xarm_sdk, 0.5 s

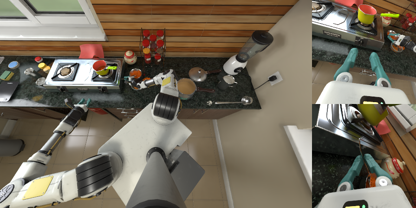R 590 -240 93, 95 22 -24, 31 -45 84, 1. L 533 111 234, 63 -63 -45, -70 -71 0, 29. Camera -17 -39 912, 26 -25 -93, -70 -71 0
right.set_servo_cartesian([590.0, -240.3, 92.7, 105.7, -29.4, 95.3])
right.set_gripper_position(17)
left.set_servo_cartesian([533.0, 110.6, 234.4, -179.9, -63.1, -44.9])
left.set_gripper_position(342)

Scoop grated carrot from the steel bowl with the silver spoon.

right.set_servo_cartesian([590.2, -246.5, 74.9, 112.3, -21.3, 96.7])
right.set_gripper_position(0)
left.set_servo_cartesian([532.9, 110.6, 234.4, -179.9, -63.1, -44.9])
